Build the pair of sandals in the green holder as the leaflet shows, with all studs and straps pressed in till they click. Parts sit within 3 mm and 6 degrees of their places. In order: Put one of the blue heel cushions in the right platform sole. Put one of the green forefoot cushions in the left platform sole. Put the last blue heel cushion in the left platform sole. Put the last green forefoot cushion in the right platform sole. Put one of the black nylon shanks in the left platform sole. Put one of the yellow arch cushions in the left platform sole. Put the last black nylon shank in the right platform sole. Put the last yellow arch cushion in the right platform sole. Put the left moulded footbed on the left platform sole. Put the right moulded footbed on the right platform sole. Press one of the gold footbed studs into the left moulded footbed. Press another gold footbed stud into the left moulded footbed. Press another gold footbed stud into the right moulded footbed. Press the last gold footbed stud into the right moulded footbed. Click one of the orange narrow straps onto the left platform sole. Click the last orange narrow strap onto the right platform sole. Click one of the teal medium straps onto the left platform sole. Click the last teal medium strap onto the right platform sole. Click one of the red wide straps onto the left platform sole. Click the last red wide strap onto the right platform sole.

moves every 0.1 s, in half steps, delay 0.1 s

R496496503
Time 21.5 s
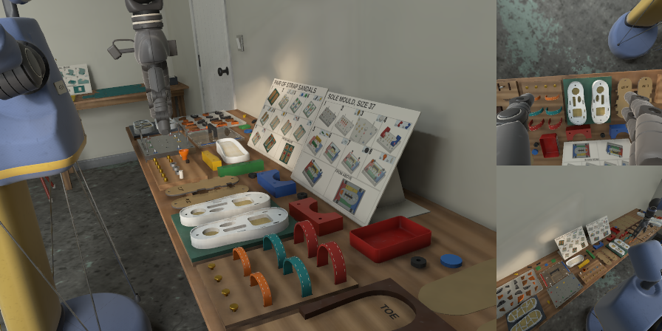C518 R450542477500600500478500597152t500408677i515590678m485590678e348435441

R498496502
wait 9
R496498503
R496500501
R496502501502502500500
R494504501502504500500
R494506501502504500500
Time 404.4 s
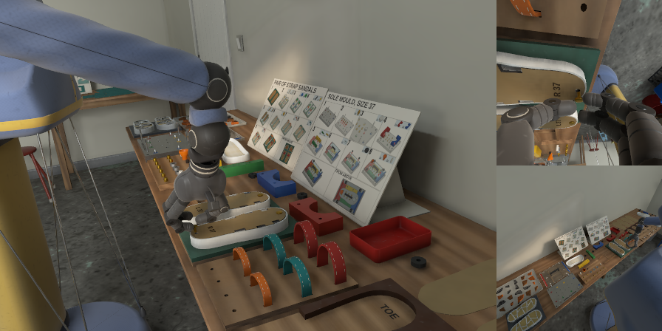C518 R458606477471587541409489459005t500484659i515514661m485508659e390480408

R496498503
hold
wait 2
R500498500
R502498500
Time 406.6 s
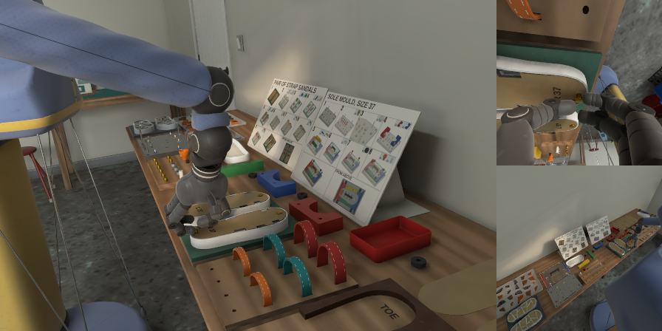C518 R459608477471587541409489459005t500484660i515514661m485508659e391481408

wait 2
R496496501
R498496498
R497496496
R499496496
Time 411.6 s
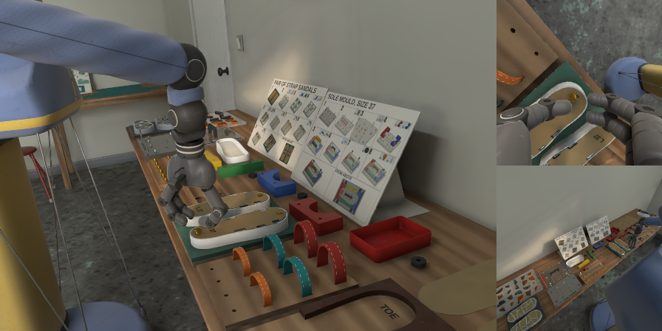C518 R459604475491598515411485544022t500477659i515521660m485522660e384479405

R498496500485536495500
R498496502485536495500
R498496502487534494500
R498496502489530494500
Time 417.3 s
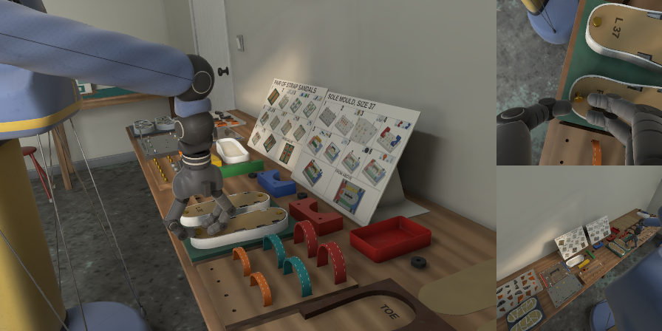C518 R462610471491598516586500551020t500479659i515521660m485521660e385483405

Rt500502500i500495500m500495500
Rt500503500i500495500m500495500
Rt500503500i500495500m500495500
Rt500504500i500495500m500495500
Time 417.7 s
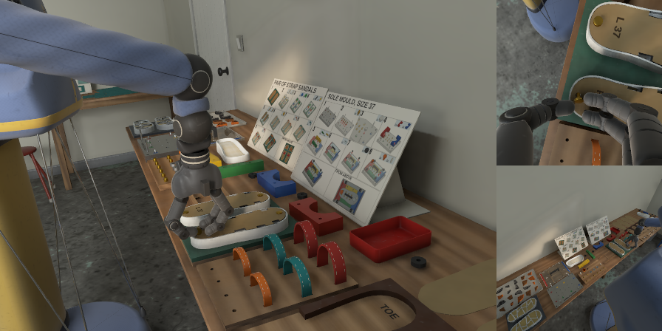C518 R462609471491598515586500551011t500482659i515515660m485515660e385483405

Rt500501500i500498500m500495500
Rt500499499i500500499m500495500
Rt500501498i500498498m500500499
Rt500504498i500497498m500500499
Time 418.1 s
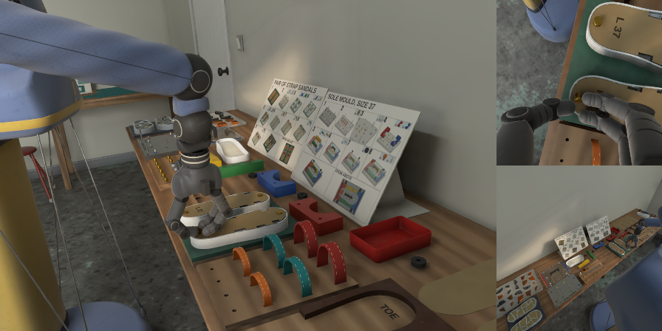C518 R462609471491598515586500551006t500483659i515513661m485509660e385483405

Ri500496499
hold
Ri500495498m500499500
R498496502495500497500
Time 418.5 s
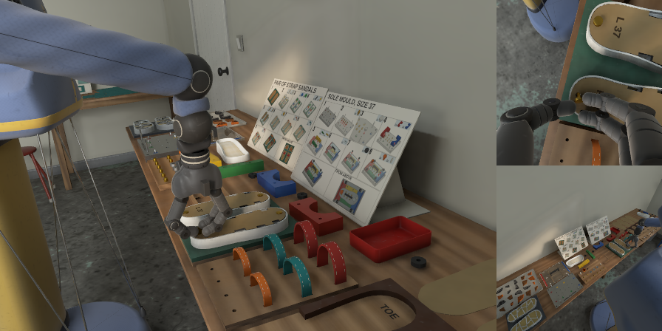C518 R462609471491598515586500551006t500484659i515514661m485509659e385483405

R498494502491500494500
R496492503485500486500
R496490503478500482500
R494490503473500476500
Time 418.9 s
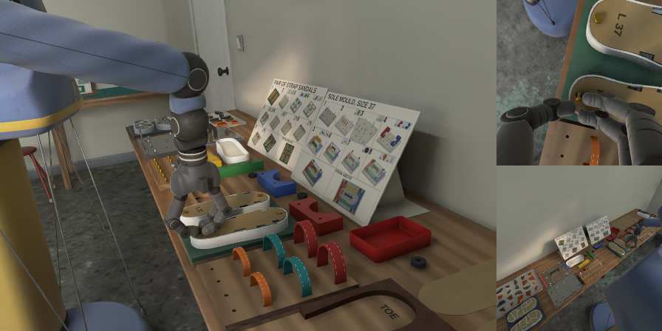C518 R462609471496600509586499551005t500484659i515514661m485509659e384483405

R495490505471500475500
R493490507469500475500
R496492509469500475500
R496494509469500475500
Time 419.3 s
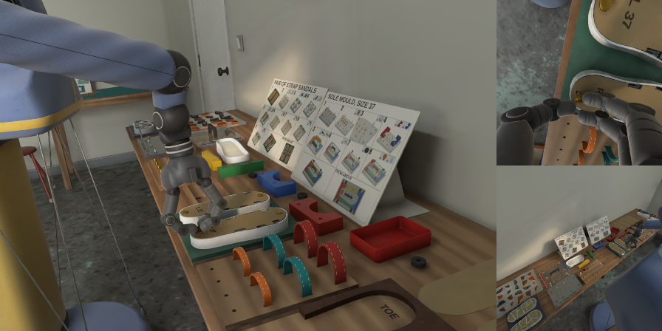C518 R462607471513598489585494552005t500484659i515514661m485509659e385483405

R494496509469500475500e544508520
R492496510469500475500e556510526
R492496512471500477500e572504537
R492498510476500480500e573500541
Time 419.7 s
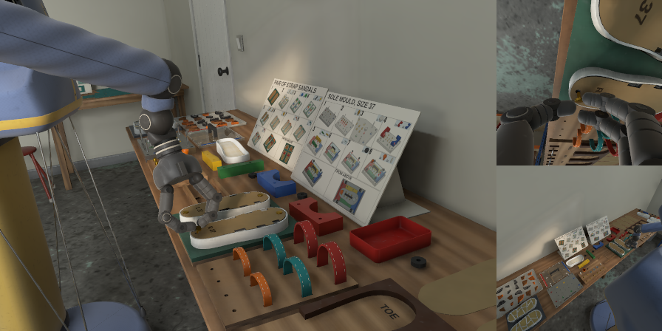C518 R462607472530590469584490554005t500484659i515514661m485509659e394485410

R495496507481500485500e567494541
R495498507484500489500e571484544
R493500507484500489500e591466564
R495498507486500488500e606444578
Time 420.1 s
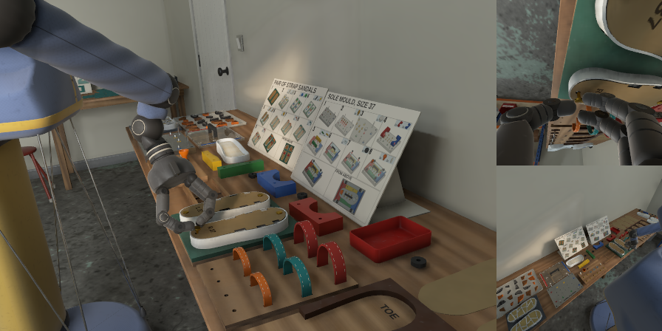C518 R461607473541581457582488556005t500484659i515514661m485509659e409483418

R497496507486500490500e611442591
R496496503486502492500e606446602
R496494501491502496500e575462578
hold
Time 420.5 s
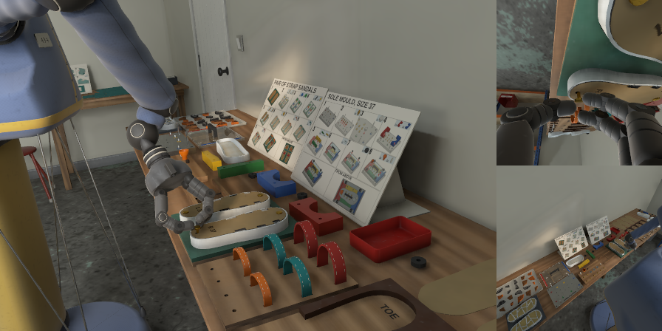C518 R461606473547573451581486557005t500484659i515514661m485509659e431471437

R496496499498502500500
hold
hold
R499498506
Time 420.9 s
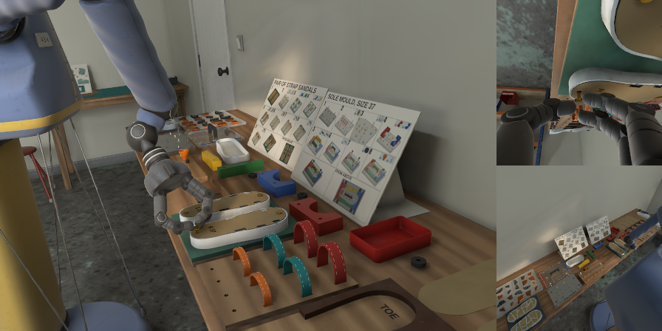C518 R460606473548572449581487557005t500484659i515514661m485509659e435469442

R499500506t500502499i500494497
R498496502
hold
hold
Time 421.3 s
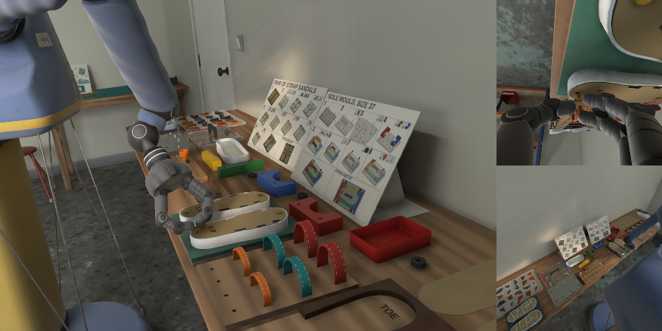C518 R461606473547572449581487557005t500483659i515514661m485509659e436469443

hold
hold
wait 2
R497496505
R495496505
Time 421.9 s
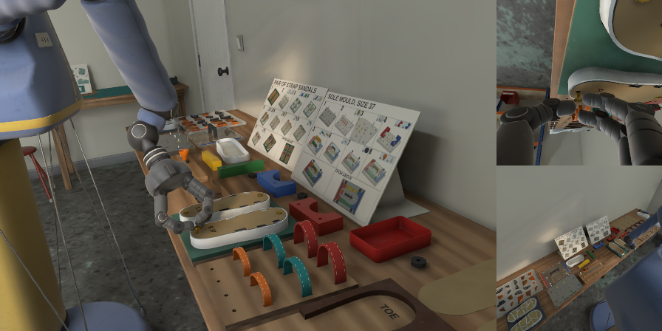C518 R461606473547572449581487557005t500483659i515514661m485509659e436469443

R495498505
hold
R498500502
R498500502
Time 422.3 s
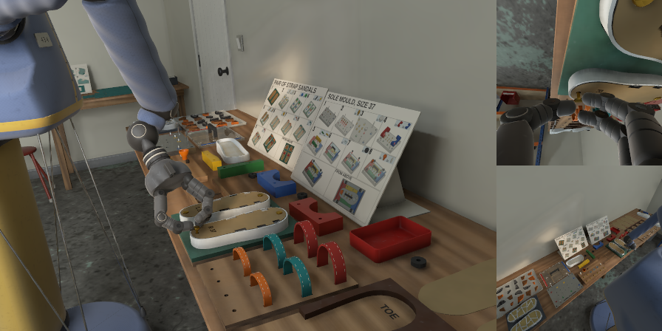C518 R460606473547572449581487557005t500483659i515514661m485509659e436469443

hold
R497500505
hold
R499500504
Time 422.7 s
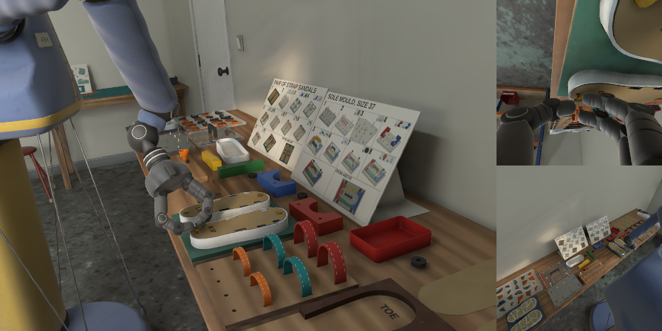C518 R460607473547572449581487557005t500483659i515514661m485509659e436470443

hold
hold
R496498503
R496500503
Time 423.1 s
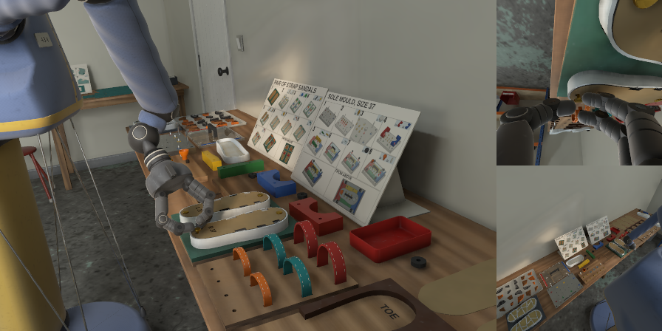C518 R461607473547572449581487557005t500483659i515514661m485509659e437470444

hold
R498496502
hold
hold
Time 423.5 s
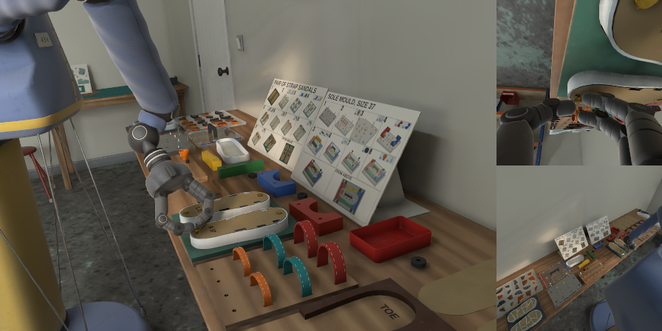C518 R461607473547572449581487557005t500483659i515513661m485509659e436470443

hold
hold
hold
Rt500502499i500497498
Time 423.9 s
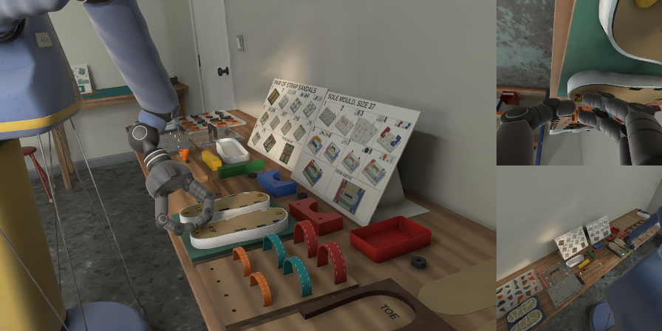C518 R461607473547572449581487557005t500483659i515513661m485509659e436470443

Rt500501500i500499500
Rt500498500i500501500m500502500
Rt500497500i500503500m500503500
Rt500495500i500505500m500505500
Ri500506500m500509501
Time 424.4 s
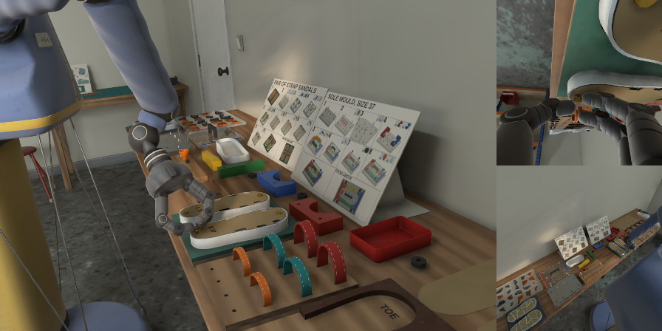C518 R461607473547572449581487557008t500482659i515514661m485510659e436470443

Rt500498499
Rt500500499i500502499
Rm500503500
hold
